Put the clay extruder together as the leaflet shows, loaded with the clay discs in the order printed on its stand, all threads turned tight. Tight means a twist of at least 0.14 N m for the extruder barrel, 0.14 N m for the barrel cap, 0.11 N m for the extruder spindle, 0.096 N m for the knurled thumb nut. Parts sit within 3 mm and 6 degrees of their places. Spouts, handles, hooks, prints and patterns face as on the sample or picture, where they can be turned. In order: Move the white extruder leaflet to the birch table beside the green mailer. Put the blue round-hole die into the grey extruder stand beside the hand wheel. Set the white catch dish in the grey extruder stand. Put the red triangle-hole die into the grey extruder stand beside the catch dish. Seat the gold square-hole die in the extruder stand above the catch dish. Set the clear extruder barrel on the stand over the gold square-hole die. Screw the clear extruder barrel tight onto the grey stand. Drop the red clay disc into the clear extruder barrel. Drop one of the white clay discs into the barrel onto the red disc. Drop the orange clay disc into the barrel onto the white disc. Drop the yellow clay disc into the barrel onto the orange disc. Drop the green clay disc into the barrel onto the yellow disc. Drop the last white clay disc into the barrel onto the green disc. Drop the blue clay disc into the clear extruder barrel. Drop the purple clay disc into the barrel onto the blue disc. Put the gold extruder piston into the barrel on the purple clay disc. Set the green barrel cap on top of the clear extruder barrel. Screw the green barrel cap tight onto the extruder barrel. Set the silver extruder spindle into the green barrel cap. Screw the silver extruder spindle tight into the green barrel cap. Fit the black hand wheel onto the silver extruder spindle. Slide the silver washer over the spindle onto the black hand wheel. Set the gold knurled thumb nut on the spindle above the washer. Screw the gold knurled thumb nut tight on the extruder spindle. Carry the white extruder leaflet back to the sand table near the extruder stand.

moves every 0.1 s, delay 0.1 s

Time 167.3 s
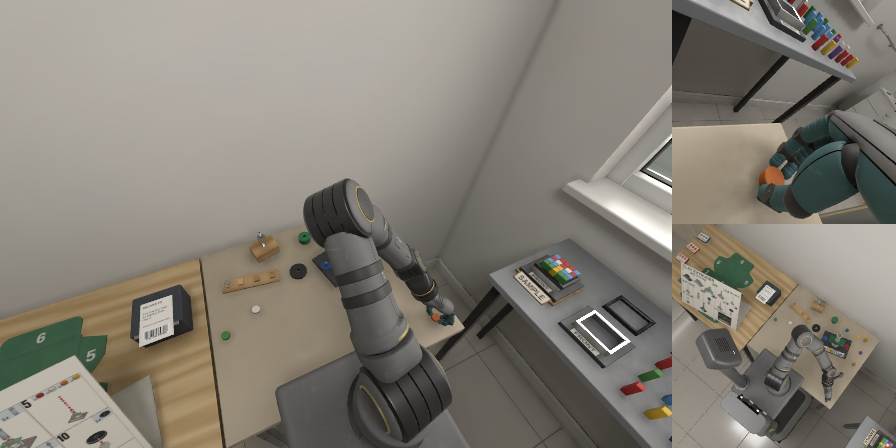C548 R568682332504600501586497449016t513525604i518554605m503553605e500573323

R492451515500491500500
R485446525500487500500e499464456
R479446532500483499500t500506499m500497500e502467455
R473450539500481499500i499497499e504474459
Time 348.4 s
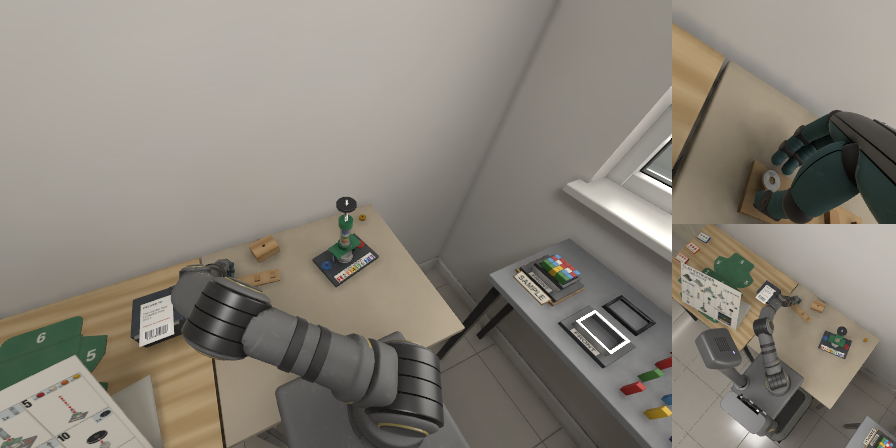C548 R417681359498600503502497600025t513520604i518557605m503558605e465586289

Rm500501500
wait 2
Rt500501500
Ri500496500m500496500
R501500501
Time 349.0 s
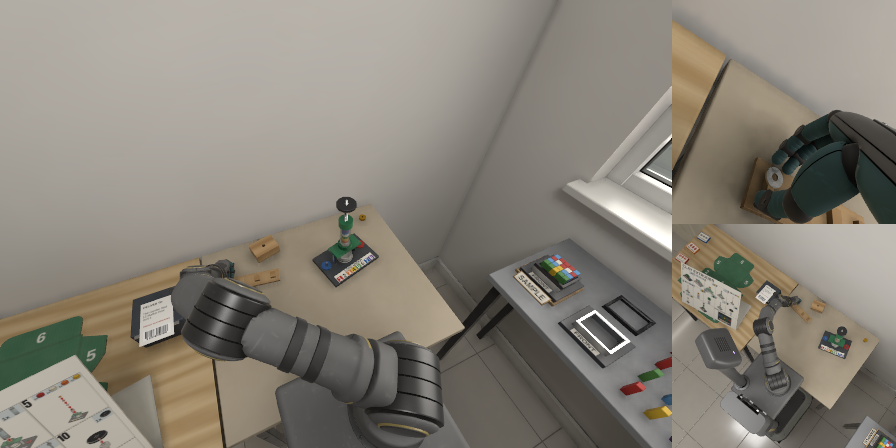C548 R417682359498600503502497600027t513519605i518559605m503559605e465586289

R501500502500499500500i500496500m500496500
Ri500496500m500496500
Ri500496500m500496500
Ri500496500m500496500
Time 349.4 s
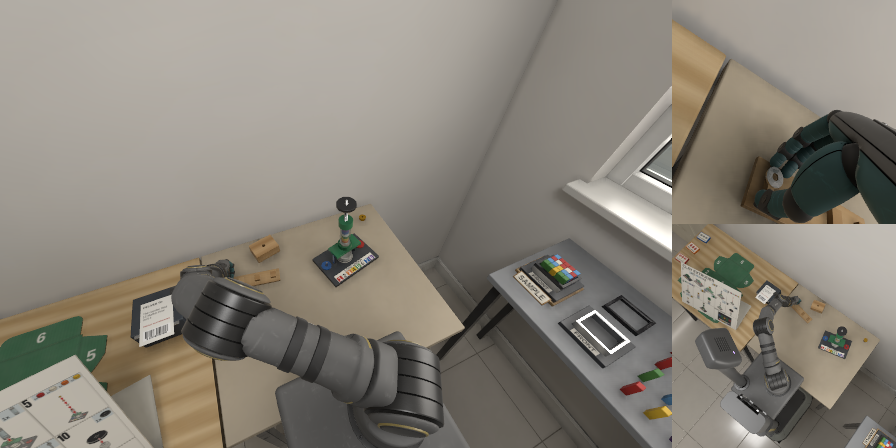C548 R417682359498600503501497600022t513520605i518554605m503554605e465586289

Ri500496500m500496500
Ri500496500m500496500
R502495501i500495500m500495500
R504488501i500501500m500495500
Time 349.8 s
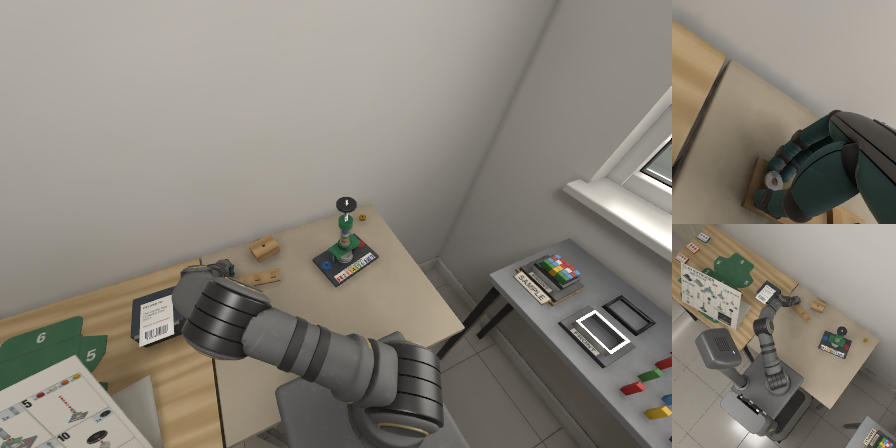C548 R417682359498600503501497600017t513520605i518550605m503549605e465586289

R512477504500499500500m500495500
R523467507t500503500i500501500m500497500
R535460510500498500500t500507499i500495499m500500499
R544457512500498500500t500504500i500498500m500498500
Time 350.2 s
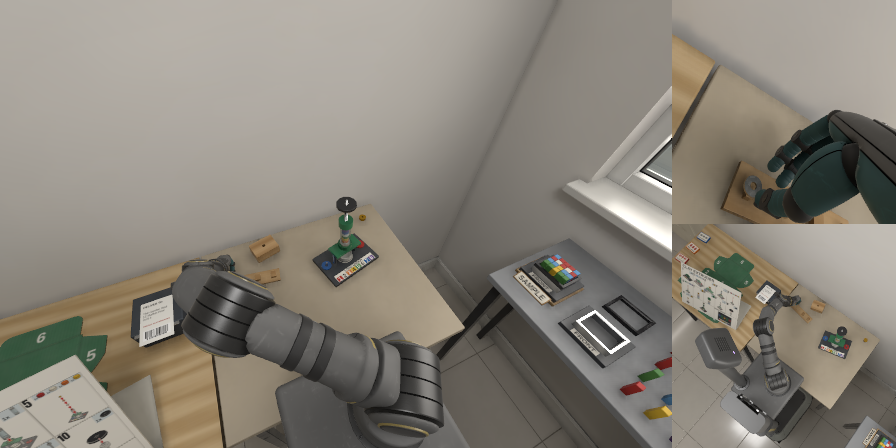C548 R420675360498600503500497600014t513520605i518550605m503544605e467581289

R549457513500497500500t500506500i500495500
R551458514500497500500t500505500
R552460515500497500500t500505500i500495500
R552460515500497500500t500505500
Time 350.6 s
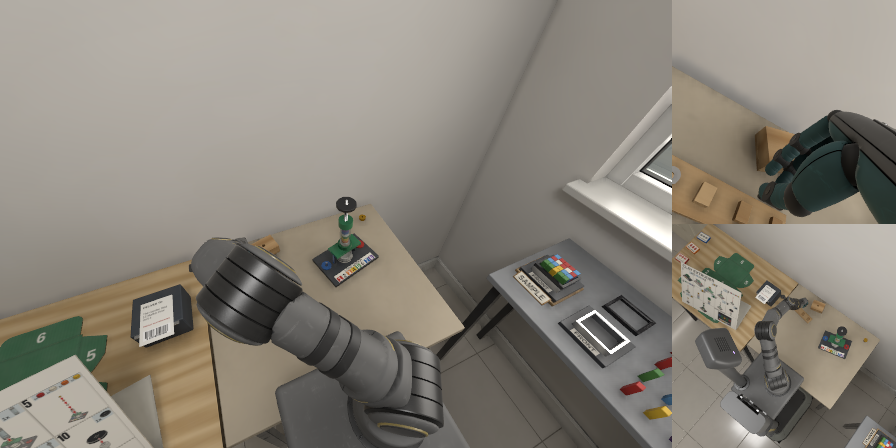C548 R436661364497600503497497600004t513527604i518545605m503542605e478566288

R553460515500497500500t500505500
R553461514499497500500t500505500
R553461515499497500500t500505500
R553462515500497499500t500502500i500498500m500499500
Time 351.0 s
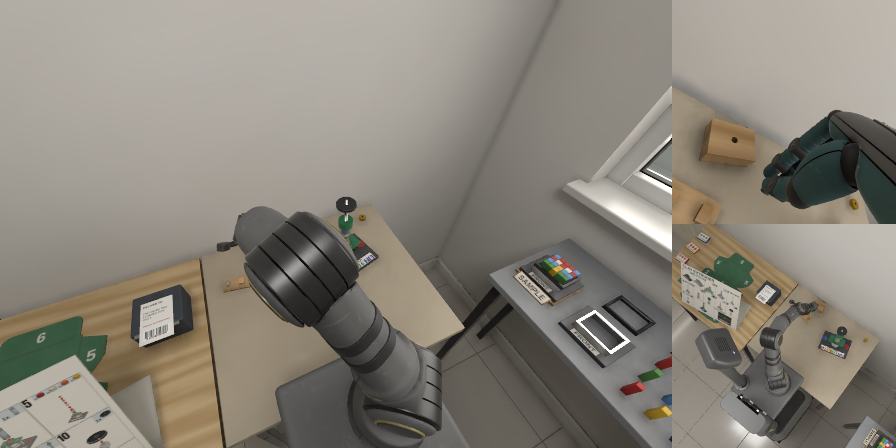C548 R453647369497600503493497600000t513532605i518542606m503542605e493555288

R553462515500497499500t500506498i499495498m500498499
R553462515500497499500t500504499i499497499
R554462515500497500500m500499500
R554463515500497500500t501504499
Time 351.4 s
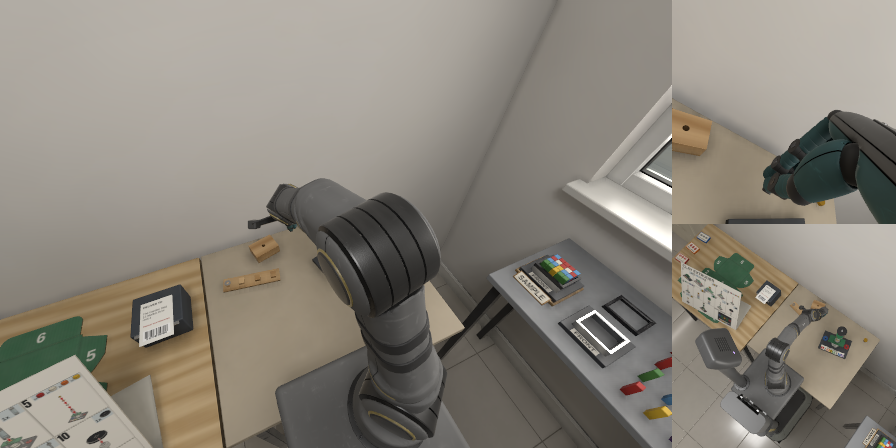C548 R471635374497600503490497599000t512533605i518540605m503541605e510549287

R554463515500497500500
R554463516500497500500t501503499
R552465515500497499500
R549468514
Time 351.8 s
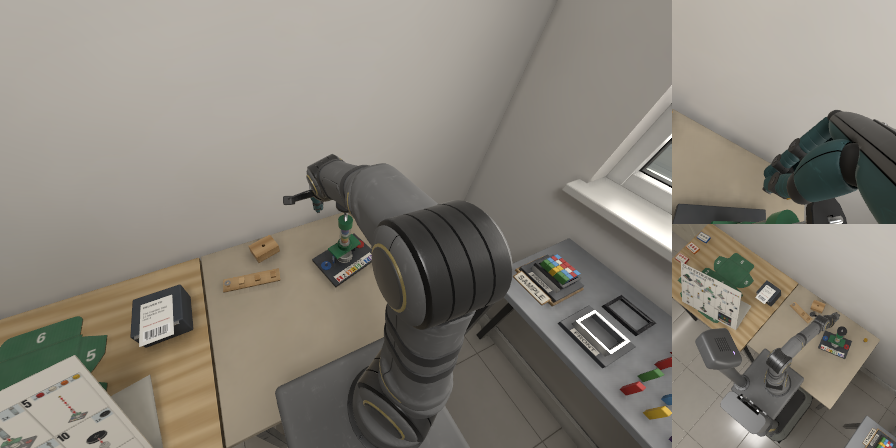C548 R489622379496600503487497599000t512534605i517542605m503541605e520547283

R540476512500498499500
R529489509
R517502505
R508514503
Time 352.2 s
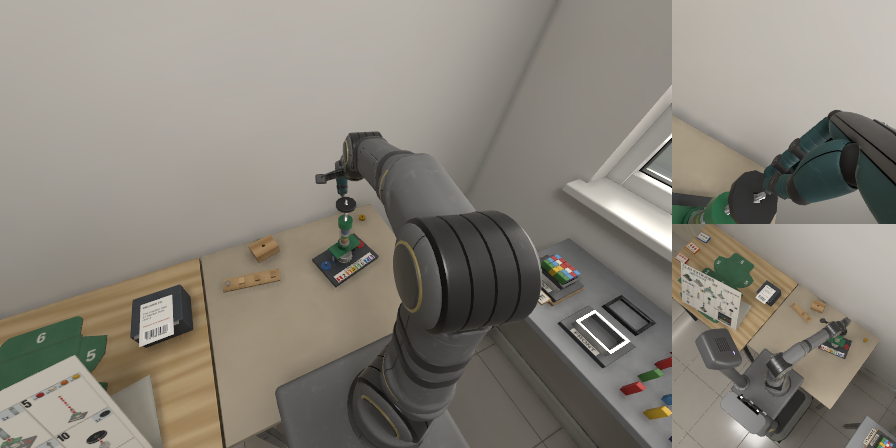C548 R504613383497600503484497599000t512534605i517542605m503541605e523547282

R503516501
R501512501
hold
hold
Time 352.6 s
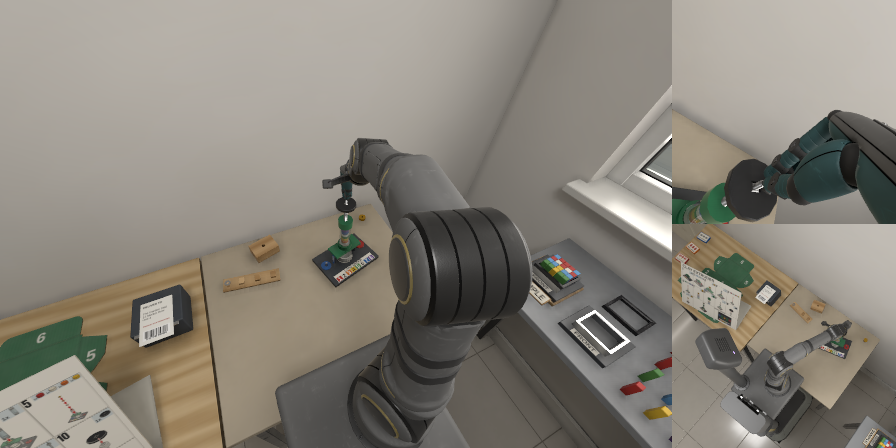C548 R506617383497600503484497599000t512534605i517542605m503541605e522547283

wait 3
R499500500
hold
R499501500
hold
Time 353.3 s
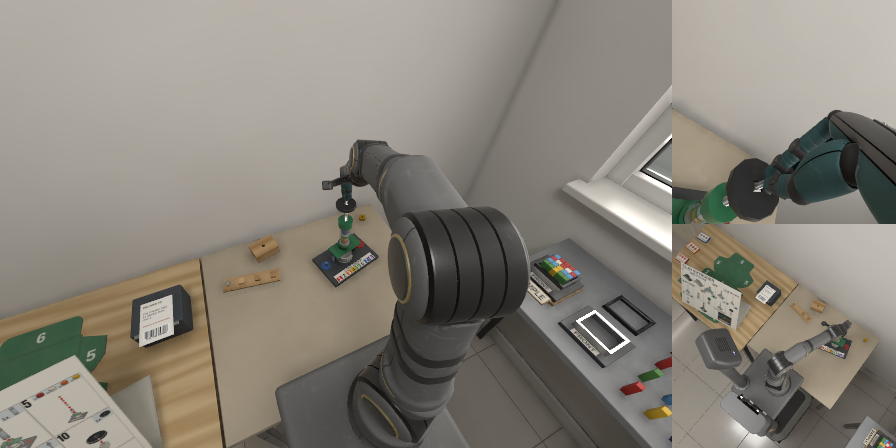C548 R506618383497600503484497599000t512534605i517542605m503541605e522547283

hold
R500500501
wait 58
R493498498500499500500m500500499
R484497496500498500500t501499499i500502500m500505500
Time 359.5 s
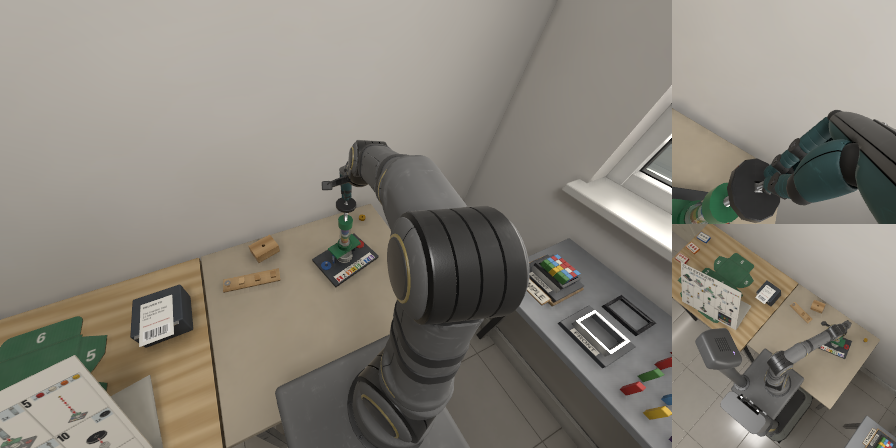C548 R505618383497600503484497599000t512534605i517542605m503541605e522547283

R470503492500493500500t500492500i500511502m500511501
R459510488500487500500t500487500i501516501m500513500
R454517487500482500500i500516501m500513500
R453520486500478500500i500512499m500509500
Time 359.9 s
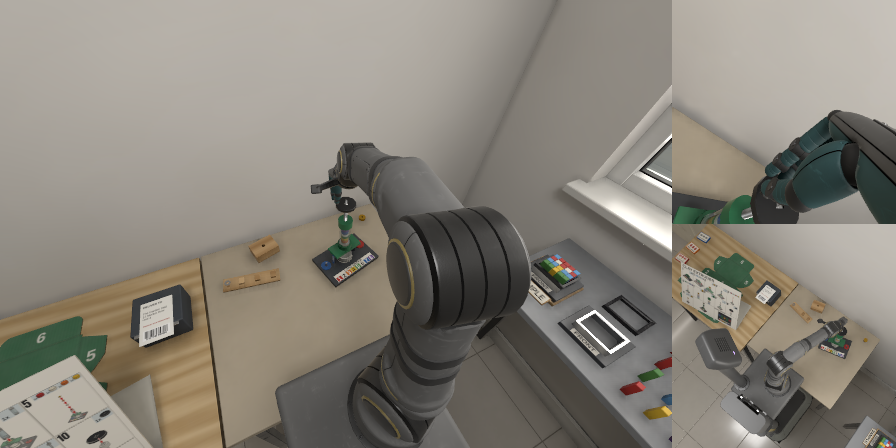C548 R497619381497600503477497597010t512527605i518549607m503550605e522547283

R455522487499476501500i500505498
R456523487499475501500
R456524488500475501500
R456524487500475500500t500499500
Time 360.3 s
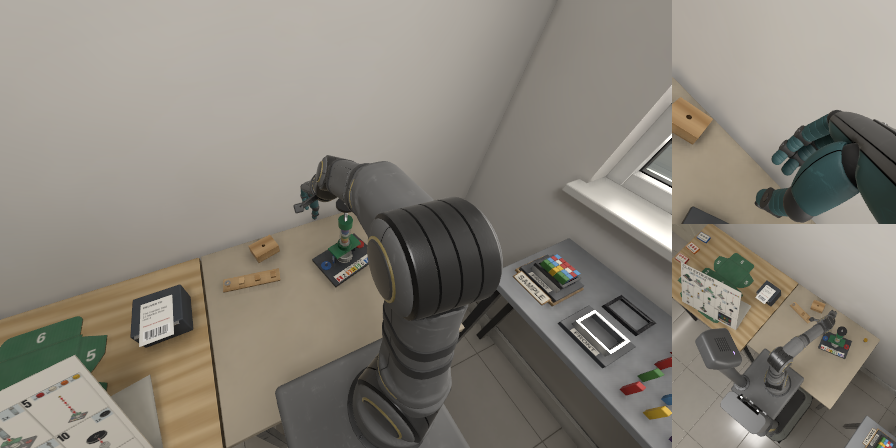C548 R481626376496600501452497588025t512521605i518559605m503559605e518547286

R456525487500475500500
R457525487500475501500
R457526488500475501500
R458526488500475501500
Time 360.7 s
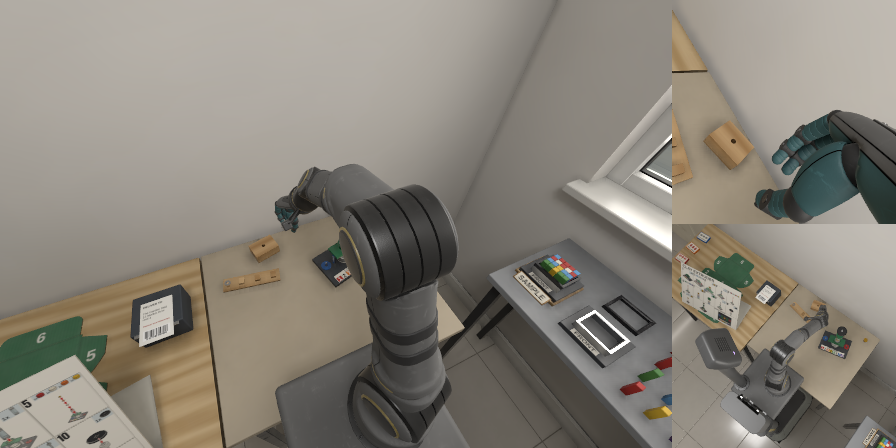C548 R466635372497600500429497570026t512520605i518559605m503559605e512550292

R457526488500475500500
R458526488500475500500
R458527488500475501500e477518523
R459528488500475501500
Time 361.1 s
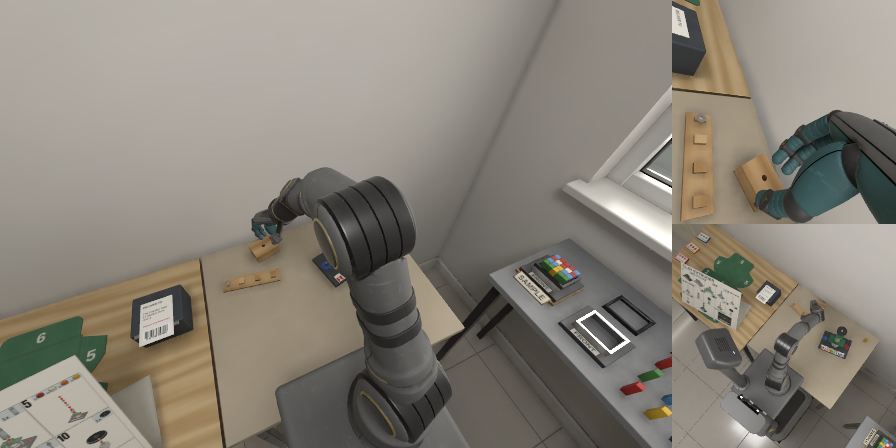C548 R452644367497600499411498546026t512520605i518559605m503559605e505554300

R459528488500475501500
R459529488500475500500
R460529488500476501500
R460531488500476501500
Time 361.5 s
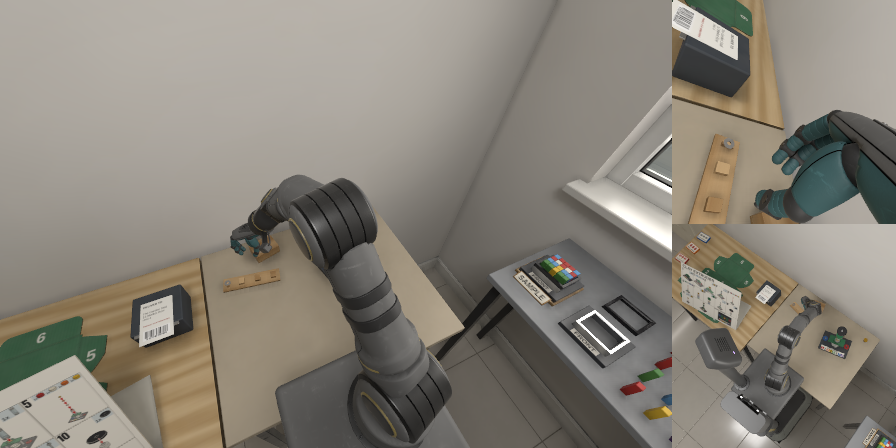C548 R437653363497600498402497519026t512520605i518559605m503559605e497562308

R460533488500478501500
R461535488500480500500
R468532490500486500500
R478527493500492500500
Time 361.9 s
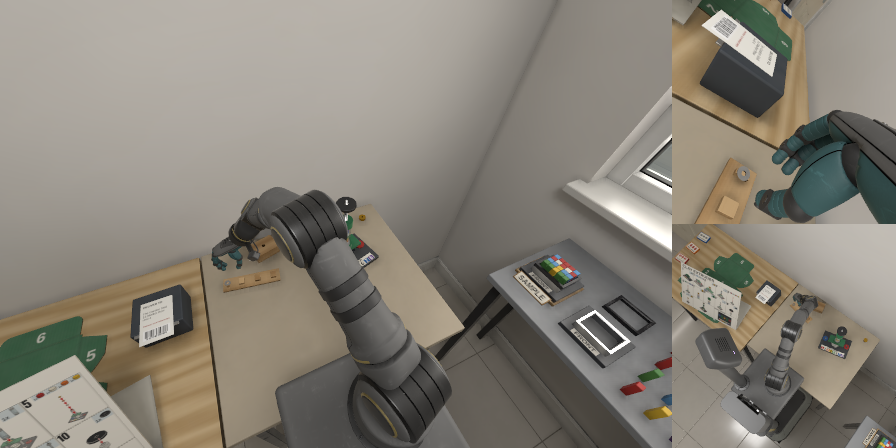C548 R424665359498600497400497492026t512520605i518559605m503559605e489573315

R489517497
R496508499500499501500
hold
hold
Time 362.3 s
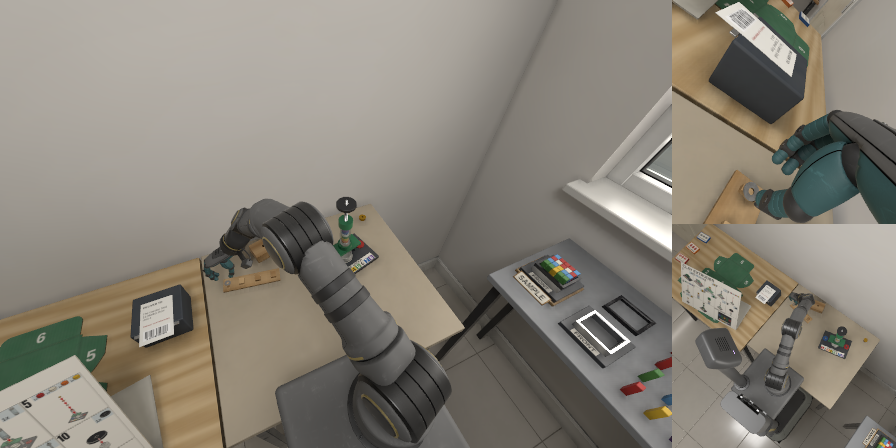C548 R418672357498600497401497484026t512520605i518559605m503559605e485580317

hold
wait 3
R502498500
hold
hold
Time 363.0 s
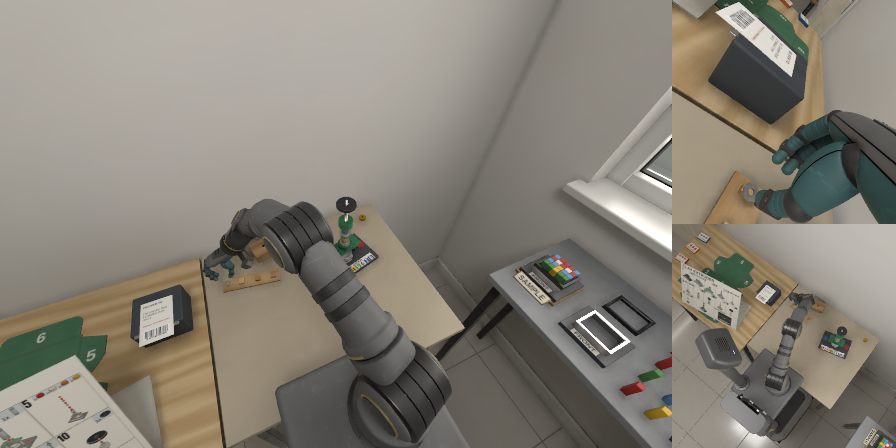C548 R418672357497600497401497484026t512520605i518559605m503559605e485580317

hold
R500505501
R500511502
R500519502
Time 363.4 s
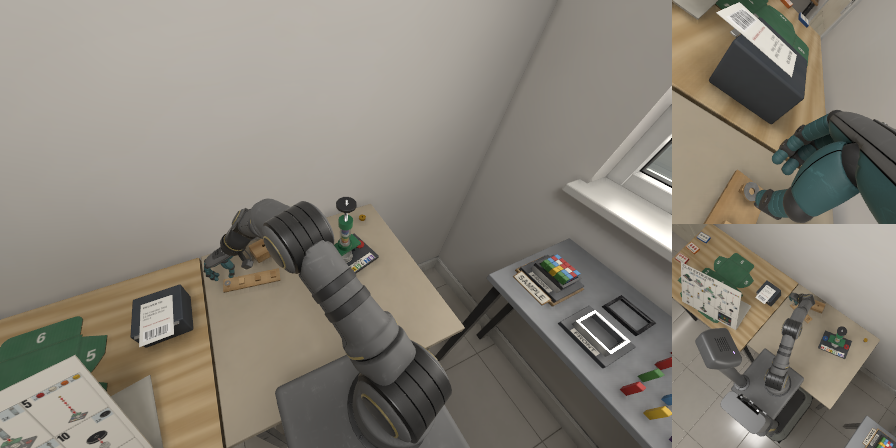C548 R418672357497600497401497484026t512520605i518559605m503559605e485580317

R500523502
R500522501
R500518500e495512503
hold
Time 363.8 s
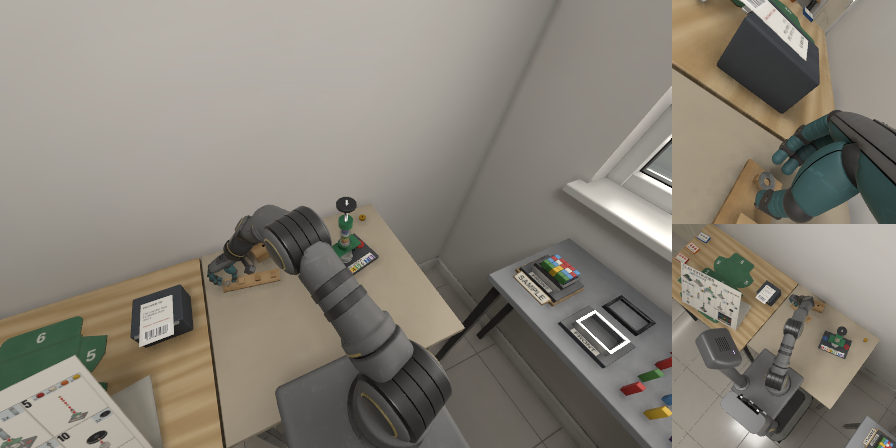C548 R418680358497600497401497484026t512520605i518559605m503559605e484585320

R501505500
hold
hold
hold
Rt500506500i500496500m500495500
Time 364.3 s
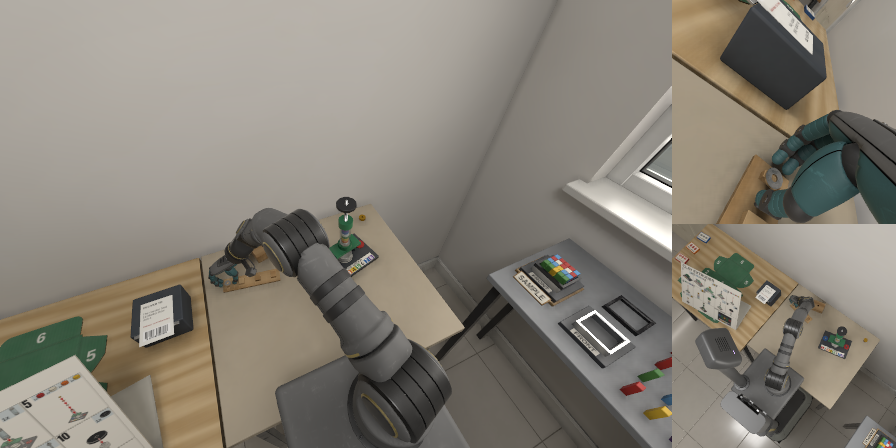C548 R418682358497600497401497484026t512520605i518559605m503559605e483586320

hold
Rm500495500
Rt500505500i500496500m500495500
R500499500500499500500t500505500m500495500
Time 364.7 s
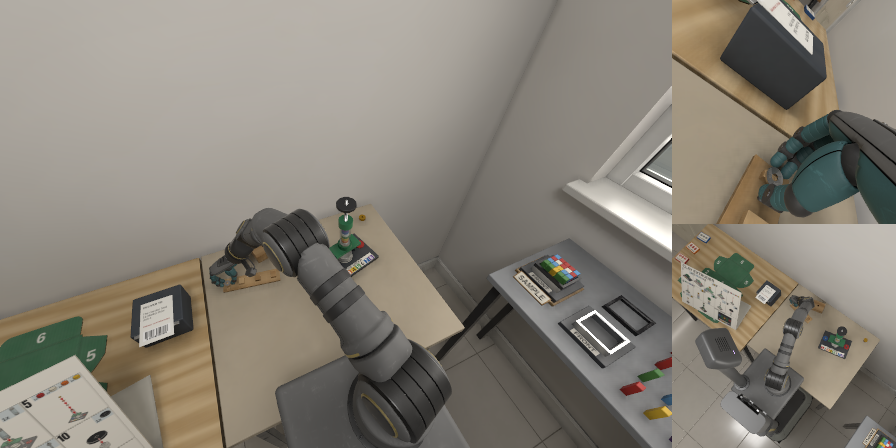C548 R418682358497600497401497484016t512525605i518555605m503554605e483586320

Rt500505500i500496501m500494500
Rt500502499i499500500m500499499
R501498500t501506498i500498499m501499499
R501490500
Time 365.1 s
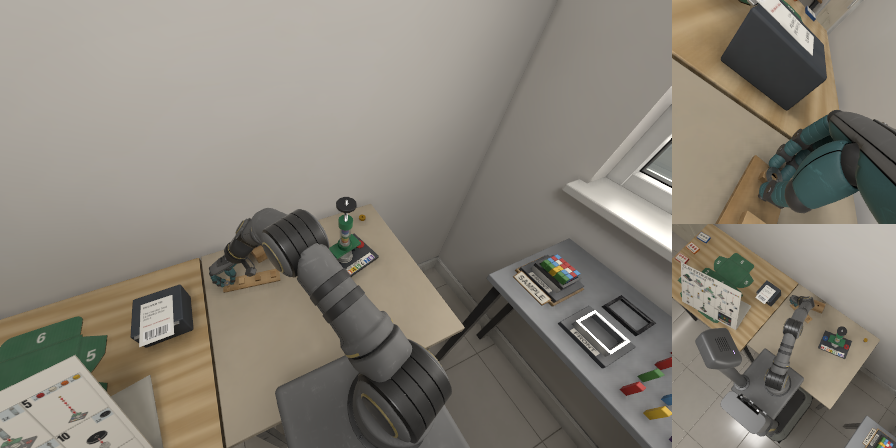C548 R418682358497600497401497484012t513527605i517553606m503551606e483587320

R502479501500501500500t500507498i500496499m500497499
R505463502500504500500t500506499
R509450503500507500500
R516442505500513500500
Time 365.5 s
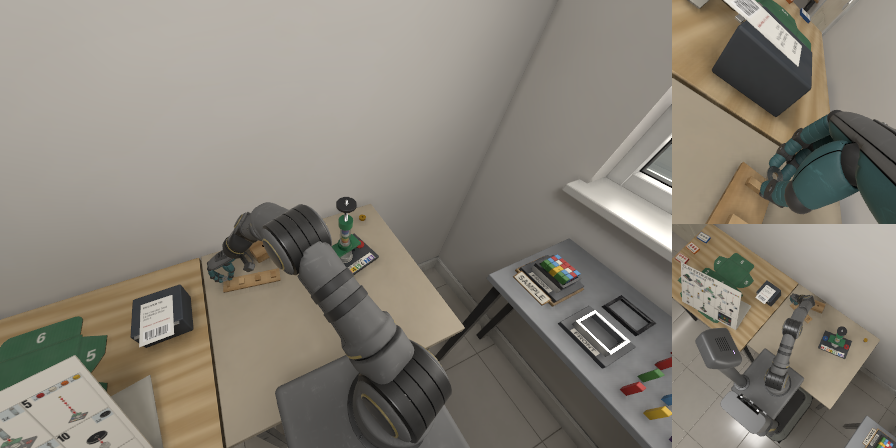C548 R418674358497600497401497486011t513528605i518553605m503551606e484582318

R523439506500518500500
R531440509500521500500
R537443510500522500500
R543448512500523500500
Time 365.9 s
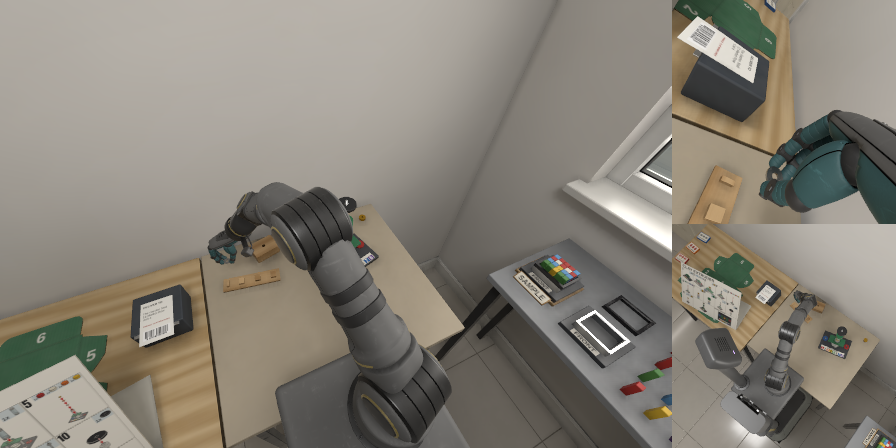C548 R426654360497600498400497507011t513528605i518553605m503551605e491567311

R548452514500523500500
R552457515499523500500
R554461516499523499500
R556465517500523499500
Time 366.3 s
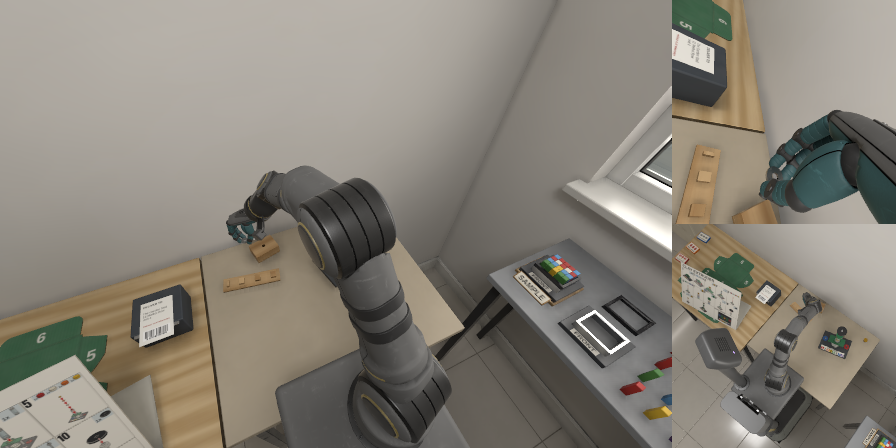C548 R442637365496600499406496533011t513528605i518553605m503551605e502555301

R558467517500523499500
R560470518500523500500
R562473518500523500500
R562477519500523500500
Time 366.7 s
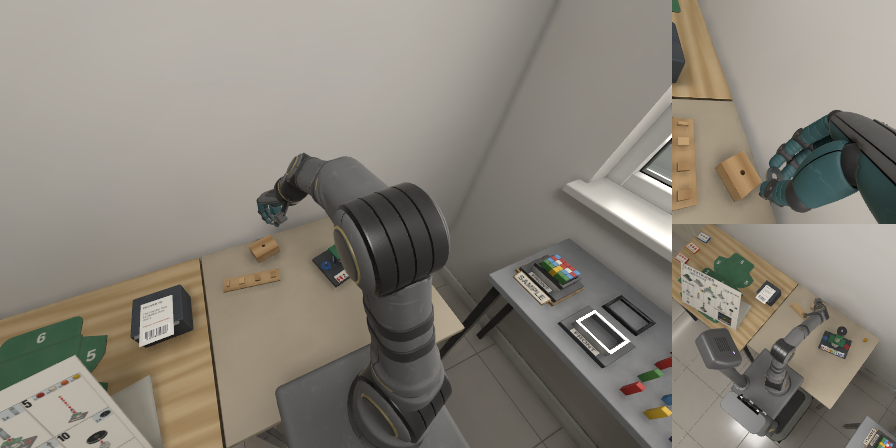C548 R462626371496600500418496558011t513528605i518553605m503551605e511550292

R563480518500522499500
R564483519500522499500
R564485519500522499500
R563488519500520500500
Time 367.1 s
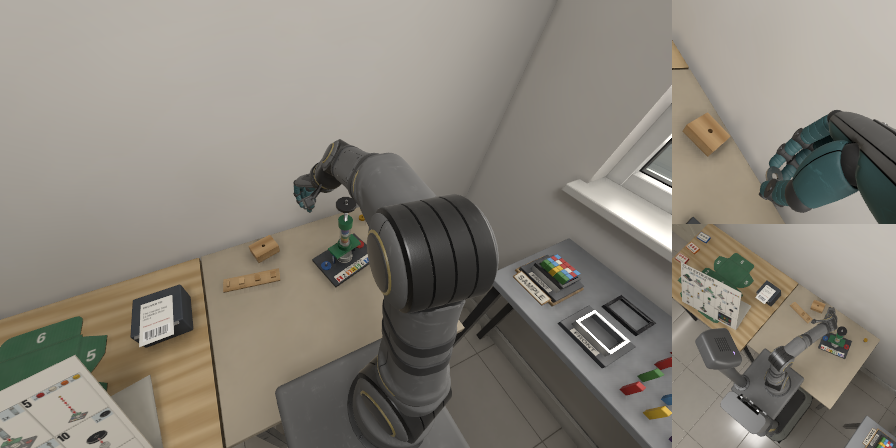C548 R483620377496600501436497577011t513528605i518553605m503551605e518547287

R559492517500516500500
R548497514500510500500
R535501511
R520503507
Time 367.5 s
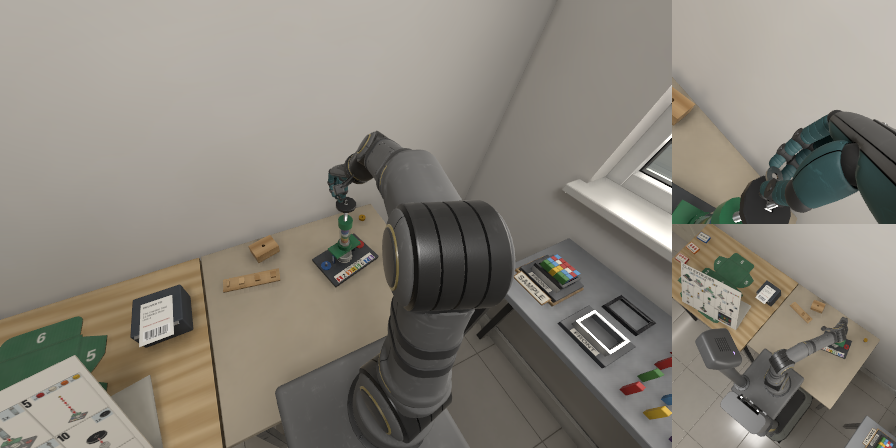C548 R502617382496600502451496587011t513528605i518553605m503551605e521547286

R509502503500501499500
hold
hold
hold
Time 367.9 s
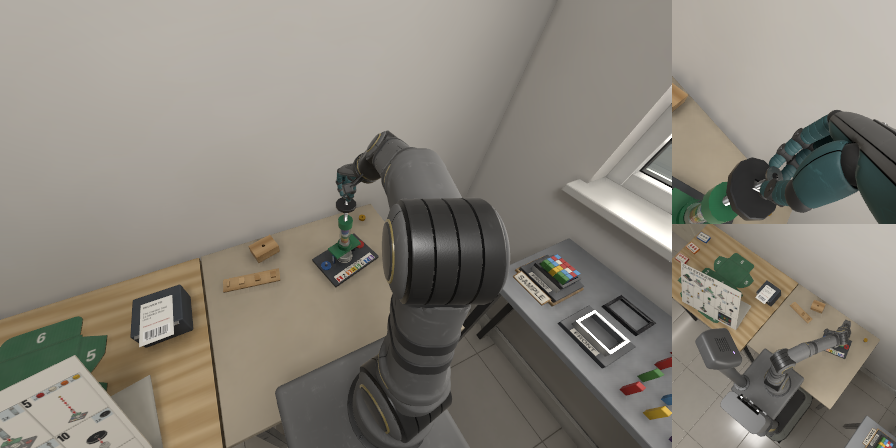C548 R506618383497600502452497588011t513528605i518553605m503551605e521547287

R500500501
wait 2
R501502500
R501503500
R501504499
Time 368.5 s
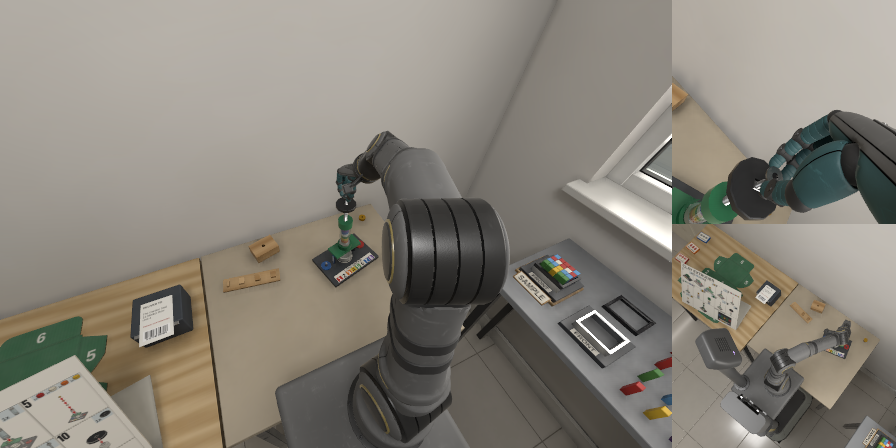C548 R506618383497600502452497588011t513528605i518553605m503551605e521547287

R501505500
R500505500
R500504500
R500503500
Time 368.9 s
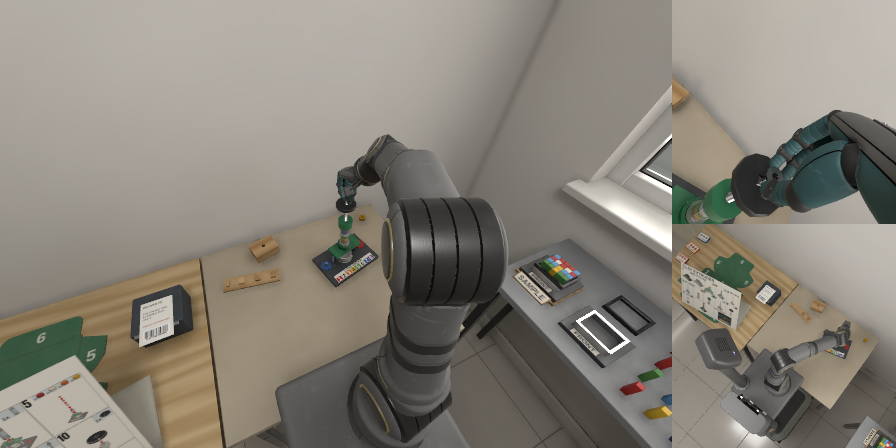C548 R506620383497600502452497588011t513528605i518553605m503551605e521547287

R500503501
R500503501
R500504501
R500504500
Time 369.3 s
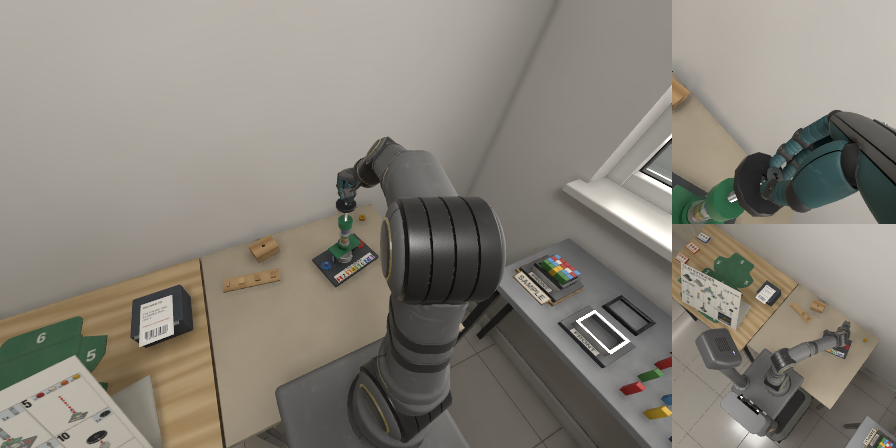C548 R506621383497600502452497588011t513528605i518553605m503551605e521548288

R500504500
hold
Rt499506498i500496499
hold
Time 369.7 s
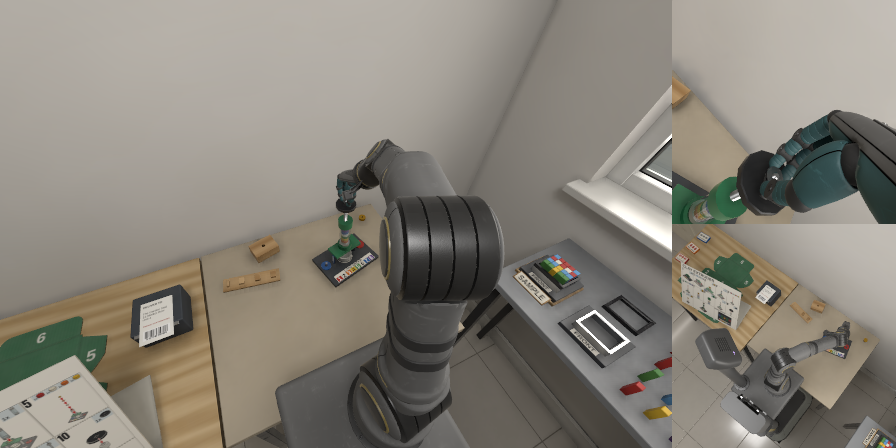C548 R506622383497600502452497588011t513528605i518553605m503551605e520548288

hold
hold
hold
R500501501
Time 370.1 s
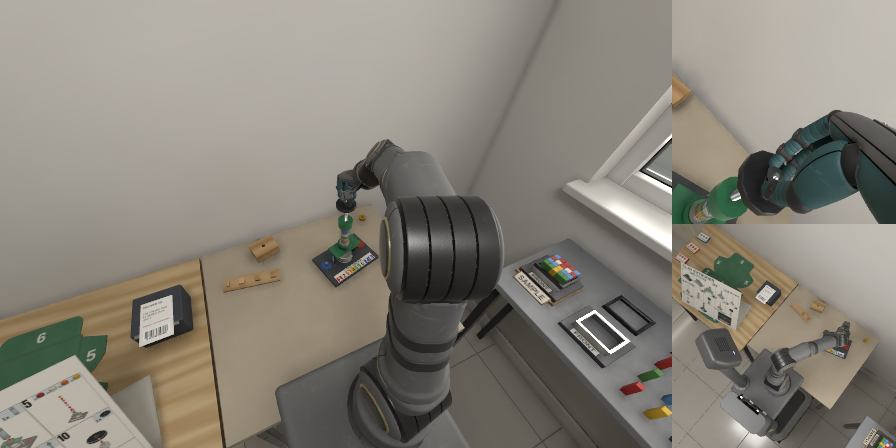C548 R506622383497600502452497588010t512529605i518553605m503551606e520548288

R500502501
hold
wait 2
Rt500503499i500498499m500499499
Rt500500501i500499500m500499500
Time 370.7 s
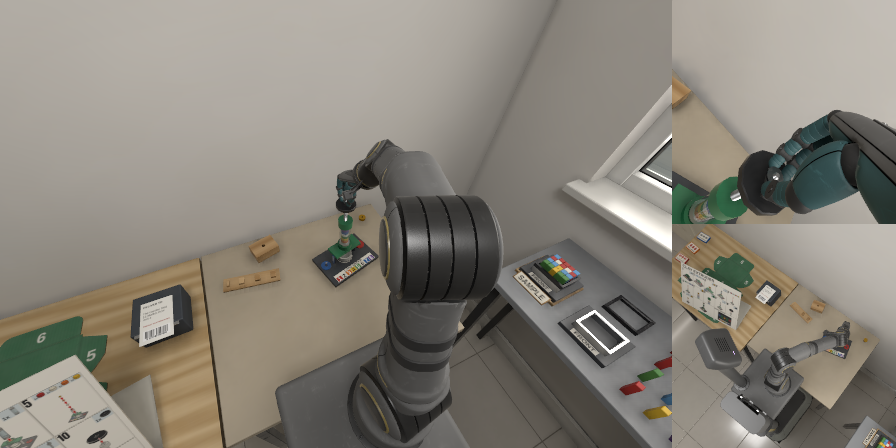C548 R506622383497600502452497588010t512528605i518553605m503551606e520548288

R500501501499499501500t500499500i500501500m500501500
R500500501t500498500i500502500m500502500
R500493501500499500500t500497500i500503500m500503500
R501484502t500497500i500503500m500503500
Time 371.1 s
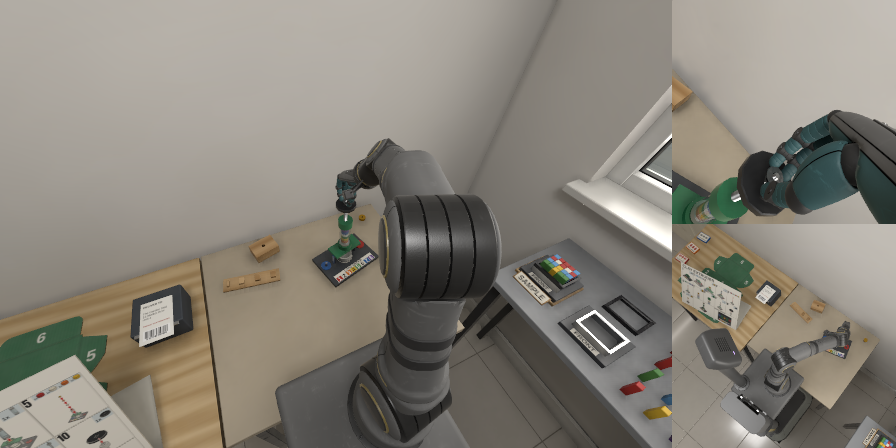C548 R506622383496600501451497587014t512527605i518554605m503552605e520548288

R502473506501498500500t500491500i500508500m500509500
R505470512500497500500t501490500i500508500m500509500
R508481521500496500500i499505500
R512499530499495500500m501503500e484510532
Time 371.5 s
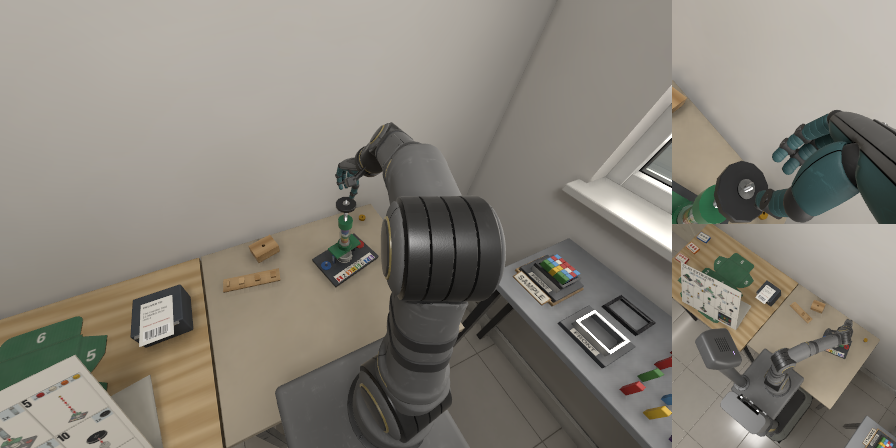C548 R507614385496600502449497586031t512518605i518562605m503561606e521548288

R514521536500494500500
R515537540500493500500
R515547539500492500500
R515552538500492501500
